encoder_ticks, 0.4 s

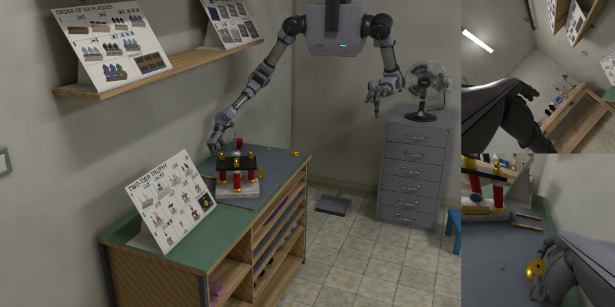R joints -3 33 60 66 -29 -13, 390 -519 60, 8 30 -95, 94 -33 -3, 11, tips 15 28 108, 22 63 109, 5 44 65, -12 41 58, -27 39 53. L joints -30 12 136 0 -20 0, 420 286 427, 76 4 -65, -65 20 -73, 96, tips 15 12 123, 26 -105 124, 5 -106 125, -16 -106 122, -40 -102 103. Torso joints 681. Base. Camera 2275 594 975, -81 -45 -38, -47 88 -4
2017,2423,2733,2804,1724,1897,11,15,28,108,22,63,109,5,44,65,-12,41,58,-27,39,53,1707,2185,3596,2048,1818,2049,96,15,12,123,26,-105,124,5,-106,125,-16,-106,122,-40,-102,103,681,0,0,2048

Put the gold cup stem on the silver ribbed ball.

2008,2423,2749,2791,1724,1916,0,16,36,105,21,54,105,5,45,63,-12,42,56,-27,40,51,1707,2184,3596,2048,1818,2049,96,15,12,123,26,-105,124,5,-106,125,-16,-106,122,-40,-102,103,681,0,0,2048
